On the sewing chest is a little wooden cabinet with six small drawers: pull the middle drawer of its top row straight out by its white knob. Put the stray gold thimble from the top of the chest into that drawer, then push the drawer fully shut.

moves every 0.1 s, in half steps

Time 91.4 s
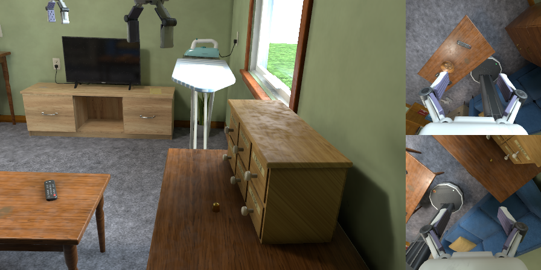C521 R474520427500600500573500431096e441438361 L367520578500600500573500431096e325416534

R497498499500500500497 L497498499
R504506503500502500500
R513516507501508497491
R528534517503516496500
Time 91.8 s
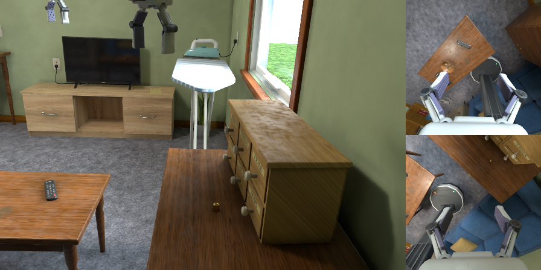C521 R476522429501600500570500429087e442438363 L367520578500600500573500431096e325416534

R543552524503522494493
R556564531503526494500 L496500502
R562570534502530492492
R563574536504530491500
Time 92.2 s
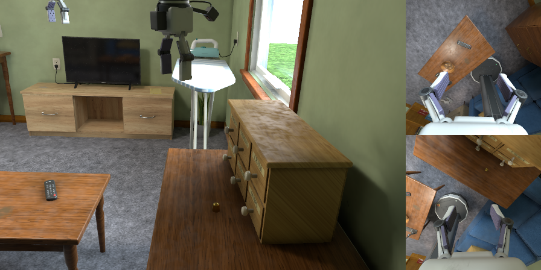C521 R488537435505600501555498416071e448436379 L367520578500600500573500431096e325416534

R563574536506530490493
R562572534506530490500
R564574533506532490493
R565574535506532490500
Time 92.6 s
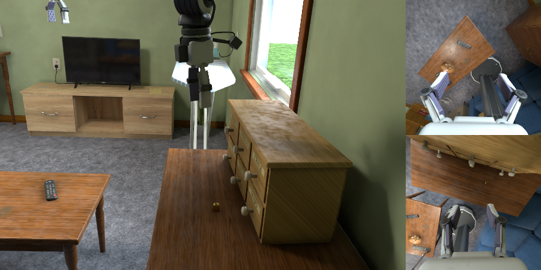C521 R502553442510599502535498406057e455442399 L367520578500600500573500431096e325415534

R565574535504532491494
R560570535504530491500
R557564533504526491500
R544550526504522491500
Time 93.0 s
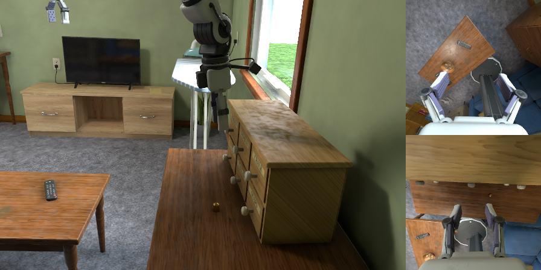C521 R515567449515599501516499401050e460455417 L367520579500600500573500431096e325415534

R529534516503516494500
R514516508
R504504503503502496497
hold
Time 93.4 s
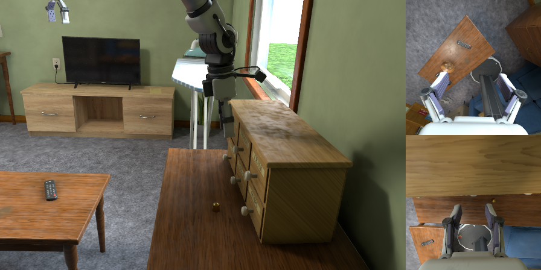C521 R518571451517599502510500401047e461460422 L367520578500600500573500431096e325415534

hold
L497500499
hold
hold
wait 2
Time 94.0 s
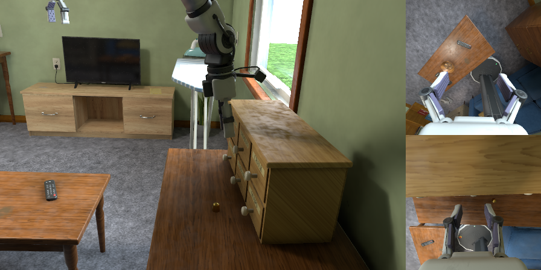C521 R518571451517598502510500401047e461460422 L367520578500600500573500431096e325415534

hold
R495494498
R492494498
hold
R495496498
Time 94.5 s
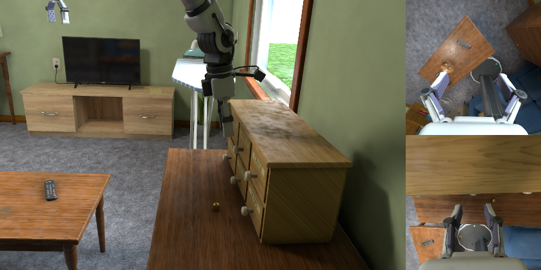C521 R518571451517598502510500401047e461460421 L367520578500600500573500431096e325415534

hold
hold
R503510501
R510522501500502500497
R516536500
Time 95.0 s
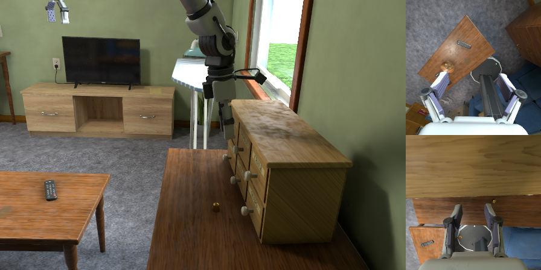C521 R519573451517599502510500400045e461462423 L367520578500600500573500431096e325415534

R519542501
R514540501
R509532500
R503524501
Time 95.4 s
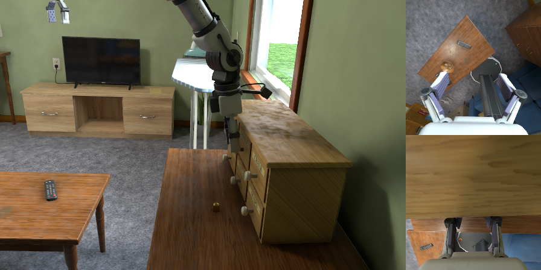C521 R523582451517599502510500400044e462472427 L367520578500600500573500431096e325415534

R500518500
hold
R497502499
R497498499
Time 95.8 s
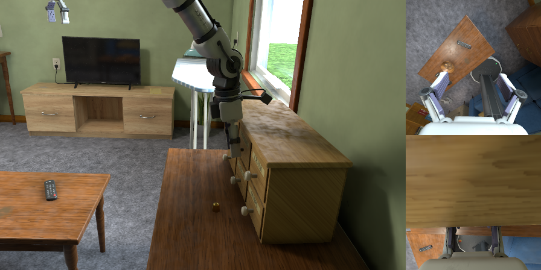C521 R523585451517599502510500400044e462475428 L367520578500600500573500431096e325415534

R497498499500500500467
hold
hold
hold
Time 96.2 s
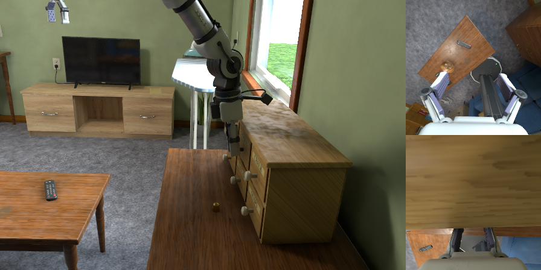C521 R523585451517599502510500400020e463475428 L367520578500600500573500431096e325415534

hold
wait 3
R485496497
R470496496
R453496494
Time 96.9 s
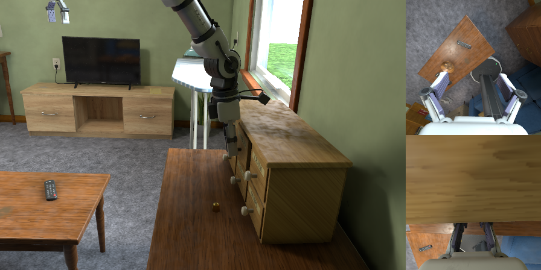C521 R521585451517598502510500400020e462473427 L367520578500600500573500431096e325415534

R439496493
R429496491
R427496492
R432496492
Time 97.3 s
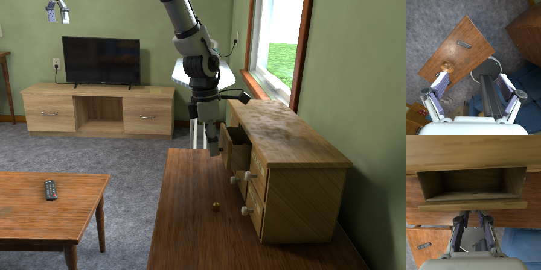C521 R508585450518598502510500400020e462465424 L367520578500600500573500431096e325415534

R439496493
R453496494
R468496495500500500524
R480496497
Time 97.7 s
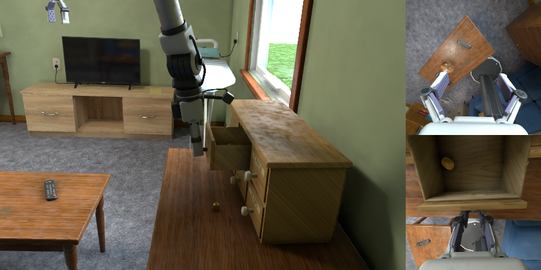C521 R500585449518598502510500400020e461462423 L367520578500600500573500431096e325415534

hold
hold
hold
hold
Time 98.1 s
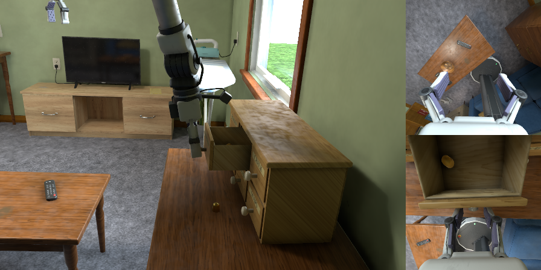C521 R499584449518598502510500400044e461461423 L367520578500600500573500431096e325415534

hold
R478498494499490503500
R465500485497478504500
R462502468497470504500
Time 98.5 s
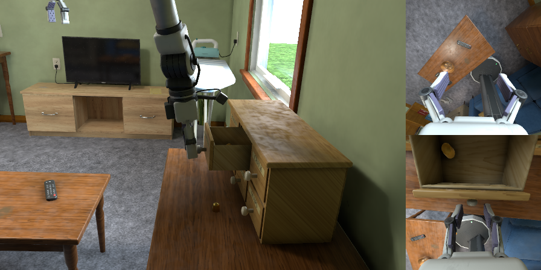C521 R495585447516599503520499402044e461461421 L367520578500600500573500431096e325415534

R470504450497464504500
R485508435498462505500
R496510427498462505500
R503512427498462505500
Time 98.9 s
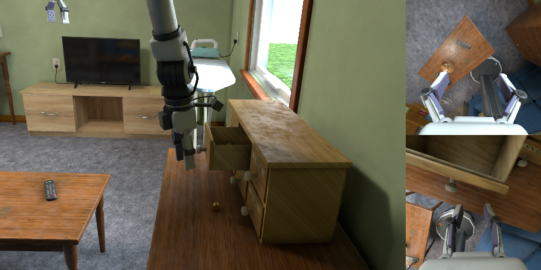C521 R493587434511599506546500411044e463462406 L367520578500600500573500431096e325415534

R509512433497462504500
R515514448497464504500
R519514460496464502500
R520514473502464499500
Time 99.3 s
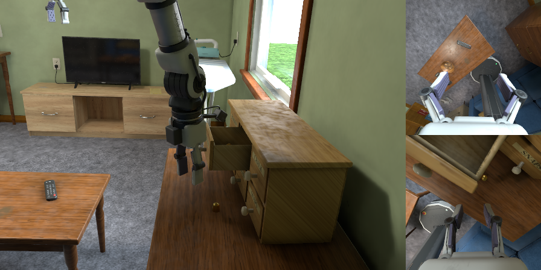C521 R497591424507600507567501426044e464467395 L367520578500600500573500431096e325416534

R518512483509464495500
R518510488514464492500
R518510490514464492500
R518510492514464492500
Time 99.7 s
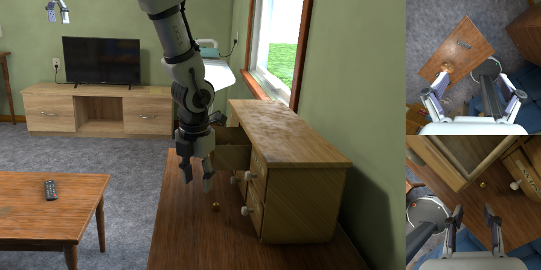C521 R501594421508598518584504445044e464471391 L367520578500600500573500431096e325416534

R520512496514464492500
R522512499514464492500
R526512502514462492500
R527512503513462491500
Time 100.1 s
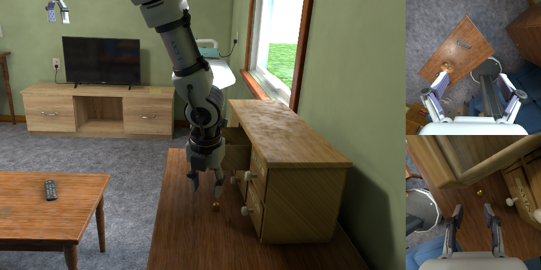C521 R506597421506596528594504466044e465476391 L367520578500600500573500431096e325416534

R528512505513464491500
R523512505514468492500
R521510505512472493500
R511504503509482495500
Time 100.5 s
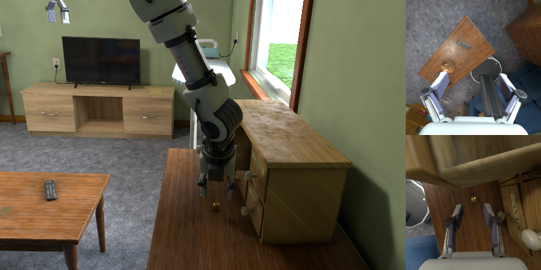C521 R512600422503592538600501491044e466484395 L367520578500600500573500431096e325416534

hold
hold
hold
R497506504
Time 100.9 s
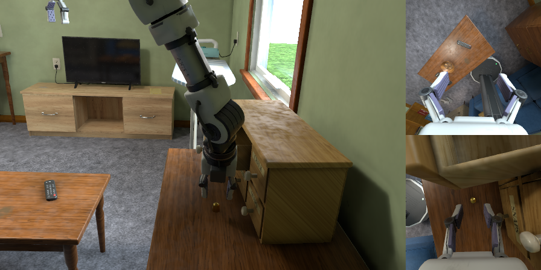C521 R512600422503592539600500492044e466485396 L367520578500600500573500431096e325415534

R498518508
R498528513
R497530515
R498528513
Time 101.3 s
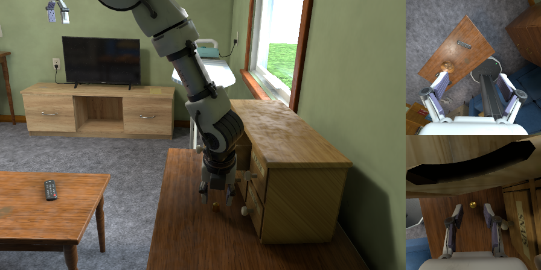C521 R513606424503592539600501492044e466490401 L367520578500600500573500431096e325416534

R497524511
R496518509
R498514508
hold
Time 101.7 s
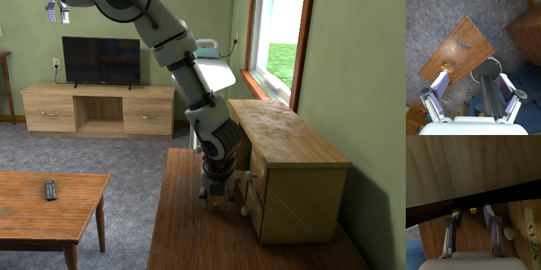C521 R513611427503592539600500492044e466496405 L367520578500600500573500431096e325415534

hold
hold
R496498500499500498465
hold
R497498499500500500500
